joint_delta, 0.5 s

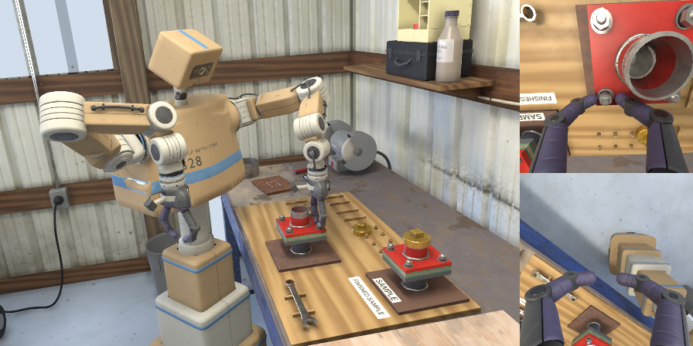R joints 137 47 -121 131 -74 26 -10, 301 -304 242, 0 1 -100, -100 0 0, 24, tips 0 -21 130, 0 20 130. L joints 107 11 -116 88 -68 17 127, 417 147 138, 0 0 -100, -76 64 0, 24, tips 0 21 146, 0 -20 147. Torso joints 579. Base. Camera 1109 -952 740, -61 73 -32, 78 62 -7

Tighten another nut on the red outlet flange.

R500500500500500500500501t500500500i500500500 L499495498495500497499486t500495500i500508500 B500500500
